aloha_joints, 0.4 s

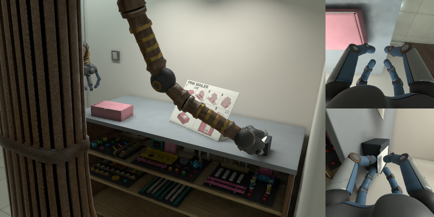R joints 24 22 71 56 49 -76 -66, 550 -708 901, 93 0 -37, 26 -71 65, 36, tips 0 -27 179, 28 0 179, 0 28 179, -28 0 179. L joints 7 11 19 97 1 -94 -65, 637 448 997, 24 2 -97, -75 64 -17, 45, tips 0 32 179, 32 0 179, 0 -32 179, -32 0 179. Torso joints 644. Base. Camera -812 -925 1447, 84 46 -29, 49 -87 4
[0.114, 0.186, 0.324, 1.697, 0.024, -1.644, -1.127, 0.23, 0.000, 0.032, 0.179, 0.032, 0.000, 0.179, 0.000, -0.032, 0.179, -0.032, 0.000, 0.179, 0.415, 0.386, 1.242, 0.985, 0.860, -1.320, -1.145, 0.18, 0.000, -0.027, 0.179, 0.028, 0.000, 0.179, 0.000, 0.028, 0.179, -0.028, 0.000, 0.179, 0.644, 0.000, 0.000, 0.000]

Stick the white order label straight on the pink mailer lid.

[0.114, 0.186, 0.324, 1.697, 0.023, -1.644, -1.127, 0.23, 0.000, 0.032, 0.179, 0.032, 0.000, 0.179, 0.000, -0.032, 0.178, -0.032, 0.000, 0.179, 0.419, 0.388, 1.240, 0.983, 0.857, -1.320, -1.146, 0.13, 0.000, -0.023, 0.180, 0.022, 0.000, 0.179, 0.000, 0.023, 0.179, -0.022, 0.000, 0.179, 0.644, 0.000, 0.000, 0.000]
